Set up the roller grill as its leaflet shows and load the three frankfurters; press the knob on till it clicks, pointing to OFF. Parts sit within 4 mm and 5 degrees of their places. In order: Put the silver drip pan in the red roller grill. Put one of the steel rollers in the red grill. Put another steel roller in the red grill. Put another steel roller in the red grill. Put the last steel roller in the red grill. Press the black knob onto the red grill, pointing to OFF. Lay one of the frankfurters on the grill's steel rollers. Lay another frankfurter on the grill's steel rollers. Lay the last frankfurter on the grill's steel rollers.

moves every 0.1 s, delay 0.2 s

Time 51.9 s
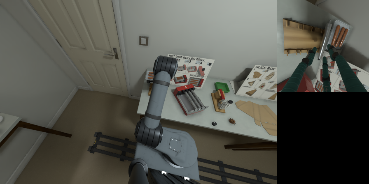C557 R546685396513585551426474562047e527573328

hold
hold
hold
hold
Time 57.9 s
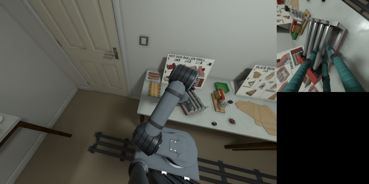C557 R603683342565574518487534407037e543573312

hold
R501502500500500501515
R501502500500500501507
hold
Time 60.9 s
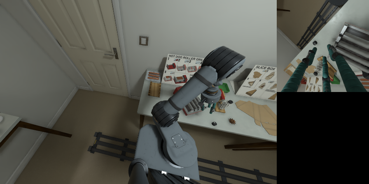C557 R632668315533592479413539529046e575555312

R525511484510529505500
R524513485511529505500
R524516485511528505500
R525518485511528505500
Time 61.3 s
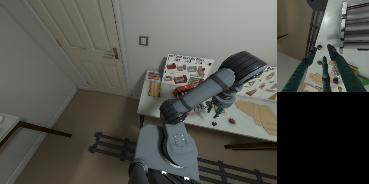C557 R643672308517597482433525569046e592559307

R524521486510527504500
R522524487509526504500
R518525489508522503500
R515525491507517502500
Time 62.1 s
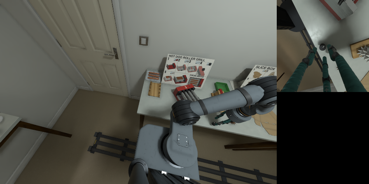C557 R659690299499600500488500599046e618574296

hold
R500500500
hold
hold
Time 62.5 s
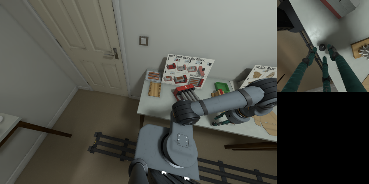C557 R659691299500600500489500599046e618575296

R499508500500504500500
R498515499501507500500
R498517499501506500500
R499514500500504500500
R499512500
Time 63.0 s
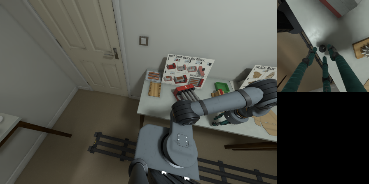C557 R658695298500600500495500600046e620578295

R500510500
R500506500
hold
R500500500
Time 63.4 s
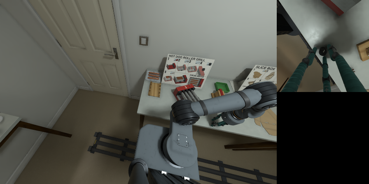C557 R658700298500600500498500600046e621581296

R500500500500500500470
hold
hold
hold
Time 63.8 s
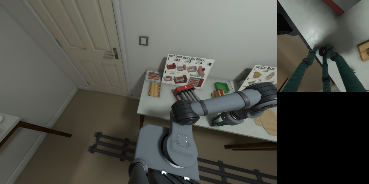C557 R658700298500600500498500600038e621581296

hold
hold
hold
hold
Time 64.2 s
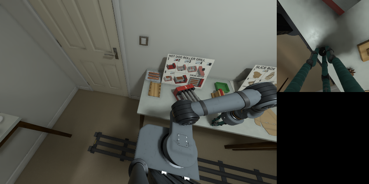C557 R658700298500600500498500600029e621581296

R500491500
R500480501
R497471505500497500500
R494466511500494500500
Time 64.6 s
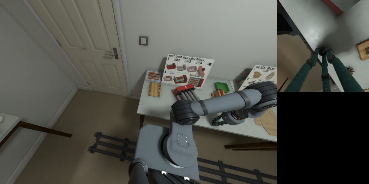C557 R658696299500600500498500600028e619578296

R490462521500489501500
R486461530499484501500
R483464537499481500500
R480469542500479501500
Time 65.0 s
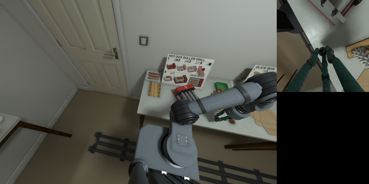C557 R654680307501600500482500598028e610567300

R478474545500477501500
R478478546500476501500
R477482548500475500500
R477486549500475500500
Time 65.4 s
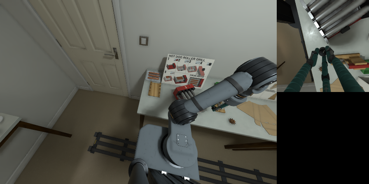C557 R645668326500600500450500587028e600560309

R477489550500475500500
R477492551501474500500
R476495550501474501500
R476498550501474501500
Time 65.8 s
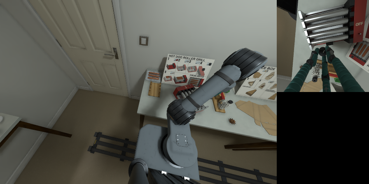C557 R636663347501600500421501561028e593559320

R477501550501475500500
R477504548501475500500
R480506541501478500500
R484509533501483500500
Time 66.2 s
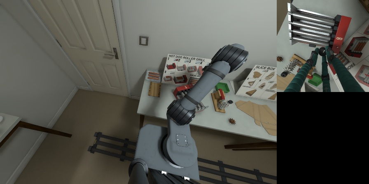C557 R626663369500600500404500527028e589564331

R491511521501490500500
R496511511501495500500
R499506504501498500500
hold
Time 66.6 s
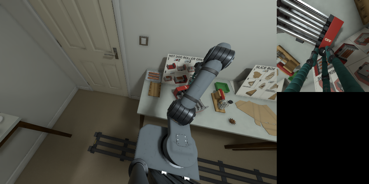C557 R621667379500600500400500509028e588569337

hold
R500500500
hold
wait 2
R499504500500498500500
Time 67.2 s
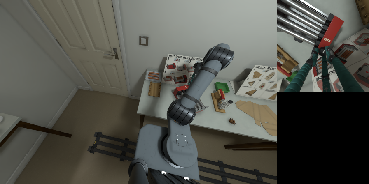C557 R621668379500600500400500509028e587569337

R499508500500497500500
R499508500
R500506500
R500506500
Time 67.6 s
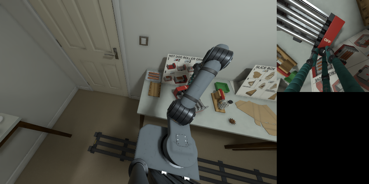C557 R620670379500600500400500506028e588570338

R500507500
R500507500
R500507500
R500506500
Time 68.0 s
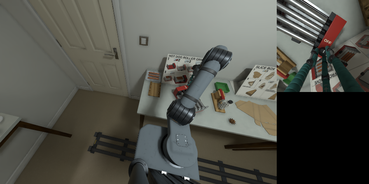C557 R620673379500600500400500506028e588571339

R500505500
hold
R500505500
hold
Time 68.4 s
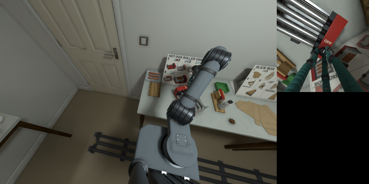C557 R621674380500600500400500506028e589572339

hold
R500502500
R500499500
hold
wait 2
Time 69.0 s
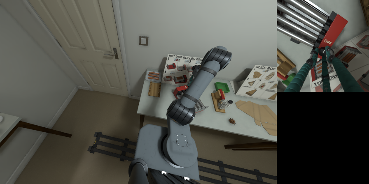C557 R620674379500600500400500506028e588571339

R500498500499500500515
hold
hold
hold
R500501500
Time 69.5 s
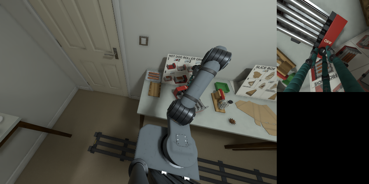C557 R621674379500600499400500506039e588572339

hold
hold
hold
R500491500
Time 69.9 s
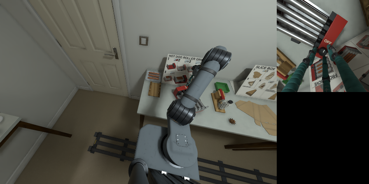C557 R621674379500600499400500506044e588572339

R498482500
R490478504501502500500
R479480510503504500500
R466487518504507500500e472491501
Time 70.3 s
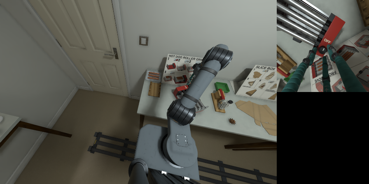C557 R619668380500600500400500507044e586568338

R456493523504510501493e466495504
R450498525505511501500
R451500524505511501500
R452502524505511501500
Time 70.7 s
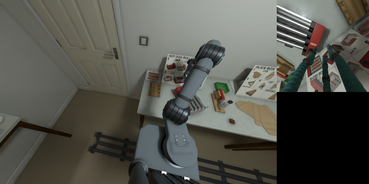C557 R602664389500600507402498520039e573565339

R452503525505510501500
R451505525506510501500
R452508525506511501500
R453510524506511501500
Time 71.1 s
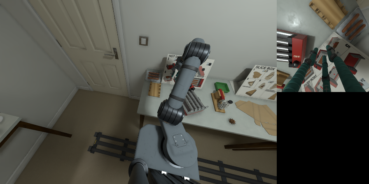C557 R580665400501599515407495536037e559565341

R453512524506510501500
R453516524505510502500
R455519524505510501500
R458524523505509501500
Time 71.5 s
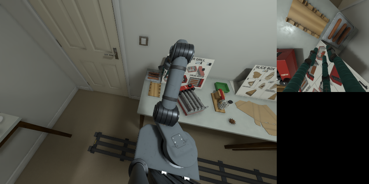C557 R560671411502598522414491550037e545569346

R462527521505508501500
R470527518504506501500
R479526514503504500500
R489521509503503500500
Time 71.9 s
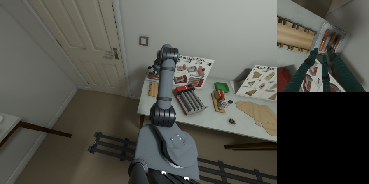C557 R544682420504596527421487559037e535579351

R495515506
R500507503
hold
R501500500
